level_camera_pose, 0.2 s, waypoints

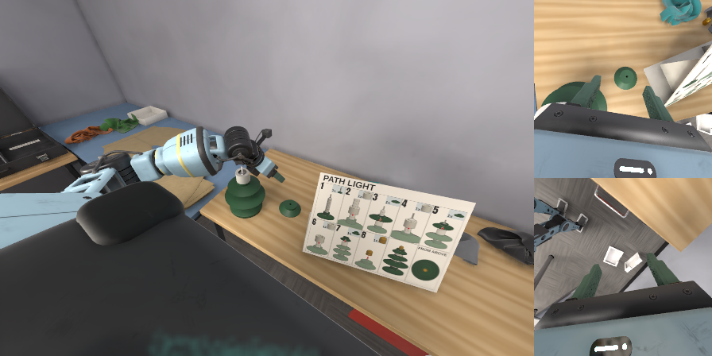R 543 410 -119, 1 100 0, 96 -1 26, 80. L 25 412 497, 49 79 36, 60 0 -80, 75. Base. Head 35 41. Camera 1441, 0 66 75, 100 0 0
R636602220501600500596499526080 L506603374549579536560500420075 B500500500 E500500

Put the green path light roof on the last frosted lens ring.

L510610375549579537560500420075
